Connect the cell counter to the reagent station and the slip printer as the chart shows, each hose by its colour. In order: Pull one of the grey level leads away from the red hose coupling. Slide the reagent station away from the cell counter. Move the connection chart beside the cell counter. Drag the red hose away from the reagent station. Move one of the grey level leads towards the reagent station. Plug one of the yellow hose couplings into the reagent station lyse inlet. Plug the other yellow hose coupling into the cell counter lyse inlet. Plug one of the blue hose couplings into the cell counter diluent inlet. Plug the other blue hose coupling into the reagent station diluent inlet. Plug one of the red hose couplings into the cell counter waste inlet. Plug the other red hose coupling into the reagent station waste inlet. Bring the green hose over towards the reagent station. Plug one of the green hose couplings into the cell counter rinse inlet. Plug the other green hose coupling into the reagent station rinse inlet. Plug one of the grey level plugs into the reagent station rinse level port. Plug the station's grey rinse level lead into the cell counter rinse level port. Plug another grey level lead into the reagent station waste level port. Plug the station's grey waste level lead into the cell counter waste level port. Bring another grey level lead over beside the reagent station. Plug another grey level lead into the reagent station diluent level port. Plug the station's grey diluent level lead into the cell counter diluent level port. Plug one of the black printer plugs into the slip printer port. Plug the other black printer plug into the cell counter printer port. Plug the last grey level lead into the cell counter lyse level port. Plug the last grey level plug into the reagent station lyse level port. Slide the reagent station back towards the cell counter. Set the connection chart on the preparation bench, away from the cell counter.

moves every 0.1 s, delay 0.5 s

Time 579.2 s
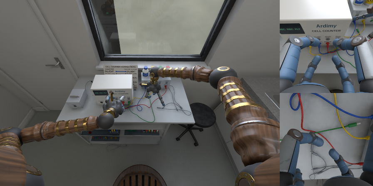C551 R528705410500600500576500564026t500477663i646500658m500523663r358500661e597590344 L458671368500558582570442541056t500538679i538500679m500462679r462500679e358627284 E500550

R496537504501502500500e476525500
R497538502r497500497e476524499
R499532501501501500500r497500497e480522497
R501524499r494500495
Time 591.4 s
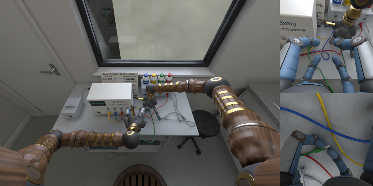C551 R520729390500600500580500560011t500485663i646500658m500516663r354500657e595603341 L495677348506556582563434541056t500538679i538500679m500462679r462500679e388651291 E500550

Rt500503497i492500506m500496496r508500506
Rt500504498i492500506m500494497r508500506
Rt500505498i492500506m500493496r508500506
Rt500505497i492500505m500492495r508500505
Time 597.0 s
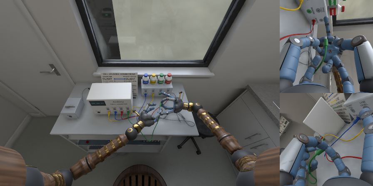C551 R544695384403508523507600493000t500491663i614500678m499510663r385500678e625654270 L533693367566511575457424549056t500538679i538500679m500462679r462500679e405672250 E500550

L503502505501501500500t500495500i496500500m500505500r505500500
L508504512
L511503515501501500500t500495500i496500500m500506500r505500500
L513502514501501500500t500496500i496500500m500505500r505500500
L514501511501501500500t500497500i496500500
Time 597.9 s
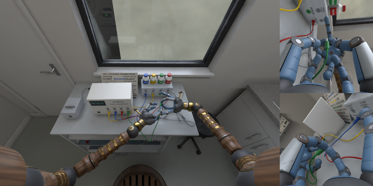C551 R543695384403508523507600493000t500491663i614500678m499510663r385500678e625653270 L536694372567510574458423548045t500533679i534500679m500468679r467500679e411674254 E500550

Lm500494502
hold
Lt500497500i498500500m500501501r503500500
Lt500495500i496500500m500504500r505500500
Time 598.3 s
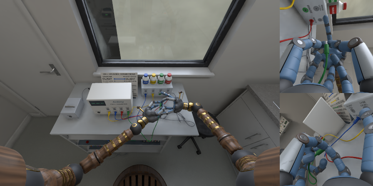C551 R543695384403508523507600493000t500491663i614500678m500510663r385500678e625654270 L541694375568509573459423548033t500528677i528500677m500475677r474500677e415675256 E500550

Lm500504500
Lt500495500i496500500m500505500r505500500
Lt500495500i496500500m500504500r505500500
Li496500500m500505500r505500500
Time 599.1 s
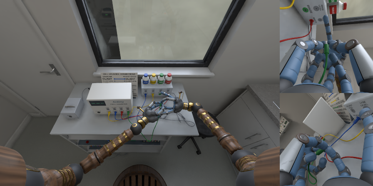C551 R543695384403508523507600493000t500491663i614500678m500510663r385500678e625654270 L541694375568509573459423548027t500522679i525500679m500475679r477500679e415675256 E500550

Lt500501500i495500500m500505500r506500500
Rt500510491i501500499m499484487r499500499 Li495500500m500505500r506500500
Rt500508493m499487490 Li500500499m500506500r501500499
Lt500499499i498499499m500502499r503500498
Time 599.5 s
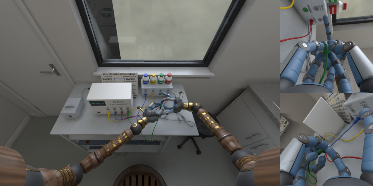C551 R543695384403508523507600493000t500491663i614500678m500510663r385500678e625654270 L541694375567509573458423548017t500517679i520500679m500481679r483500679e415675256 E500550

Lt500494498i492499496m500507496r510500495
Lt500491495i486499493m500512492r516500491
Lt500492496i487500494m500511494r515500493
hold
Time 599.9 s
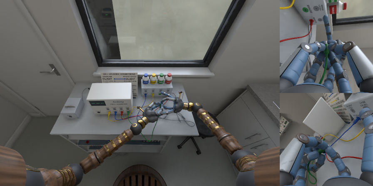C551 R543695384403508523507600493000t500491663i615500677m500510663r385500677e625654270 L541694375567509573458423548014t500519679i517501680m500485680r485500681e415675256 E500550

hold
Rt500506495m499491493
Rt500502499m500497498
Rt500499500m500501500
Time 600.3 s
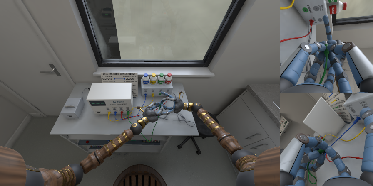C551 R543695384403508523507600493000t500491663i615500677m499510663r384500677e625654270 L541694375567509573458423548010t500517678i516500679m500487679r487500680e415675256 E500550

Rt500498500m500502500
Rt500497500m500502500
Rt500497500m500503500
Rt500495500i509500496m500506500r491500496
Rt500495500i516500491r481500490
Ri517500491m500503500r480500488
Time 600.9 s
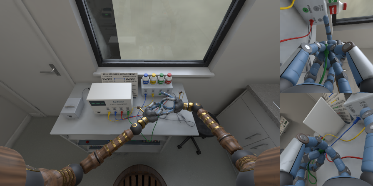C551 R543695384403508523507600493000t500491663i615500677m500510663r384500677e625654270 L541694375567509573458423548010t500517678i517500679m501487679r487500680e415675256 E500550

Ri516500490r484500489
R499499500i513500491r487500490
R500499501i512500491r490500492
R500499502i509500493
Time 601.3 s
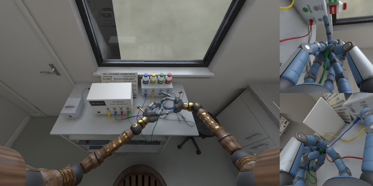C551 R543695384403508523507600493008t500486663i619500675m500514663r380500675e625654270 L541694375567509573458423548010t500517678i517500680m501487679r487500680e415675256 E500550

R502499504
R507498505r498500499
R517498500i501500499
R525497495500500499500 L499498500500500501500
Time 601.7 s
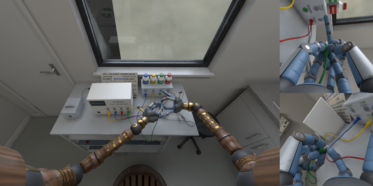C551 R543695384403508523507600493013t500484663i638500664m500516663r359500662e625653271 L541694375568509573459423548010t500517678i517500680m501487679r487500680e415675256 E500550

R533494496499500495500e519485498 L500491502501499504500e493496516
R537492500498500491500e527477502 L501484505502497508500e491493524
R540491504498500487500e529472505 L502481509503496511500e493492530
R543490508497500484500e531466510 L504481513504496514500e499492533
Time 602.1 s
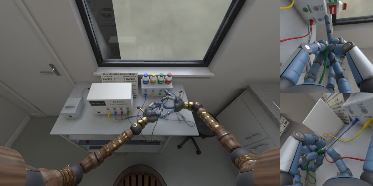C551 R546694386403508523507600493013t500484663i645500658m500516663r354500658e626652272 L541694375567509573458423548010t500517678i517500680m501487679r487500680e415675256 E500550

R543487514496500482500e531459517 L505485517504496516500e506492532
R536484520496500482500e527455524 L505491519504496517500t500493496i486500493m499511493r514500492e512492532
R527481525496500482500 L505497519504495517500t500492496i485500492m499513493r515500491e515492532
R518478528496500481500 L505501519504495517500t500491495i484500491m499514492r517500490e516492532
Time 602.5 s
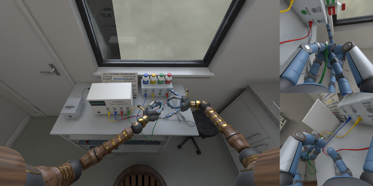C551 R561693386404518523516598491013t500484663i646500658m500516663r354500658e636644271 L542690378564514575464419546010t500517678i517500680m501487679r487500680e411672266 E500550

R510477531496500481500 L505502518504496517500t500490495i483500491m499514492e518491531
R503476532496500481500 L504503517504496517500r517500490
R499476533497500481500 L504504516503496517500
R496476532497500482500 L504505517503496518500i483500490
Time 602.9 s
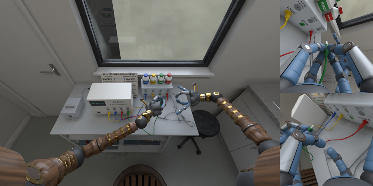C551 R579688394412543522541590486013t500484663i646500658m500516663r354500658e648625280 L544686386555524580483409539010t500517678i517500680m501487679r488500680e414668280 E500550

R493477531497500482500 L505506516503496518500
R490478531496500481500e477452549 L505508515503497517500
R487478531496500481500e470454549 L504510513503497517500
R483477531497500481500e463458549 L503512512502497518500
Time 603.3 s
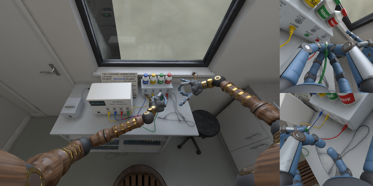C551 R583679407428567517564574481013t500484663i646500658m500516663r354500658e650603297 L546687394543532584505406533009t500516678i516500680m501487679r488500680e422664292 E500550

R477478529497499481500e455462548 L504515510502497518500
R471479527496499481500e447467546 L503517509502497518500
R464482524496500481500e440473544 L502520506502497518500
R456487519496500481500e434481541 L502523505501497518500
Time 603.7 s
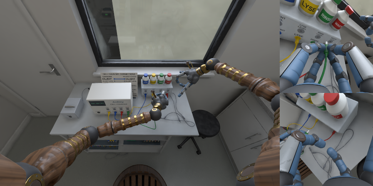C551 R581670422449585513582553477013t500484663i646500658m500516663r354500658e641583316 L548691402529538588529409530009t500516678i516500679m501487679r488500680e431658304 E500550

R451493515497500482500e429487538 L501525505501497517500
R450502512497499483500 L501530505501497515500
R460511508497499487500 L500530504500498511500
R479520502499500493500 L500527503500499506500
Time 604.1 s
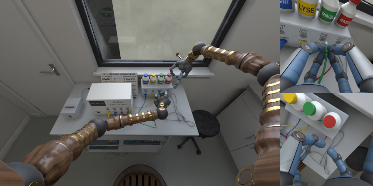C551 R571662434474596507593527476013t500484663i646500658m500516663r354500658e621567335 L549699407513541590551419529009t500516678i516500679m501487679r488500680e443652312 E500550

R495520498500500497500 L499519502
R501510497 L500508499
L499501498t500492496i485500492m499512493r515500491
Lt500493497i487500494m499510495r513500493
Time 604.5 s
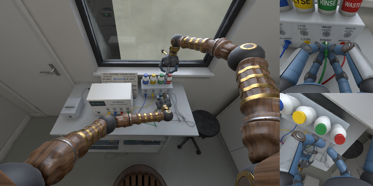C551 R552661441499600502597502476013t500484663i646500658m500516663r354500658e593565348 L550712409499541591568434531009t500516678i516500679m501487679r488500680e458649313 E500550

Li487500493m499510494
R498499499 Lt500493496
R499500499t500502500m500498500 L499499500m499511494
R499504498t500504497i499500501m500494496r501500501 L500499502501500500500
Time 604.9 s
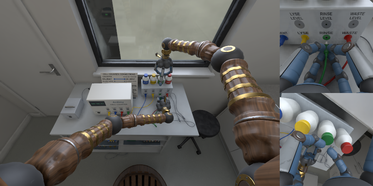C551 R550668441503600501597497476013t500484663i646500658m500516663r354500658e590568348 L550719410497541591570436531009t500516678i516500679m501487679r488500680e462649312 E500550

R498509498t500502500i501500500m500498500r500500499 L500498505502499500500
R498510498t500505497i498500502m500493495r501500501 L500498507503499500500
R498508499501500500500t500500501i500500499m500501502r499500499 L499498508504499500500
R499509498t500502499i498500502m500495497r502500502e492507502 L499499506
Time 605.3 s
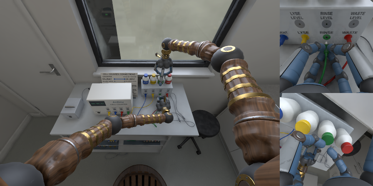C551 R550668442503600501597497476013t500484663i646500658m500516663r354500658e590568349 L550719410497541591570436531010t500516679i516500680m501487679r488500680e462649312 E500550

R500511498t500503499i496500503m501493496r506500505 L498500504
R499514498t500504498i493500506m500492494r509500508 L499502504
R500515498t500502500i491500507m500494497r509500507 L499503505
R501515498t500502501i492500506m500494497r507500505 L499502506
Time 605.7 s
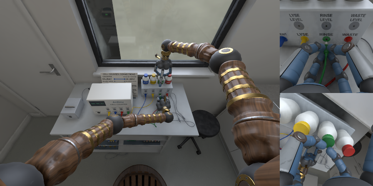C551 R549671442503600501597498476002t500489660i645500658m500511660r354500658e589571349 L550719413496538592570435530010t500516679i516500680m501487679r488500680e465647313 E500550

Rt500505500i493500505m500490495 L499500506
Rt500509497i497500502m500484489r505500503 Lt500492496i486501492m499512493r515500492
Rt500509496m500483488r506500503 Li485501492m500514493r516500491
R501514497i501500499r506500504 Lt500491495i483501491m500515492r518500490
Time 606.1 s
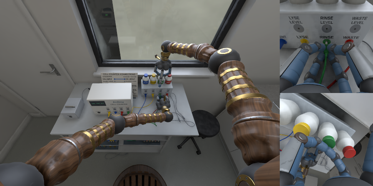C551 R549672443502600502597498476000t500492655i639500664m500507656r363500665e588571350 L550719416496537593570434529010t500516679i516500680m501487679r488500680e468647314 E500550

Rt500508497m500484489r507500504 L499499503t500490495i482501490m500516491
Rt500507497m500486490r507500504
Rt500507498m500486491r503500502 L499499505
Rr502500501 L499499507
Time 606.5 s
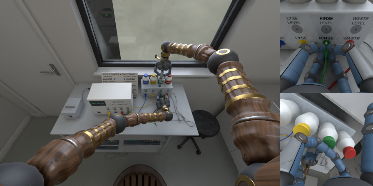C551 R549672444503600502597498476000t500493655i628500672m500507655r370500670e588572351 L550720418496537593570434529010t500516678i516499679m500486679r487500680e468646315 E500550

Rr501500500 L498498508
Rr500500499 L498499508
Rt500506498i505500497r501500500 L498499506
Rm500487492r503500501
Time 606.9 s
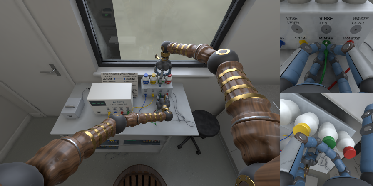C551 R549672444503600502597498476000t500493655i624500674m500507655r378500675e588572351 L550720418496537593570434529009t500515678i516499679m501487679r488500680e469646315 E500550

Rr505500502
Rr505500502
hold
hold
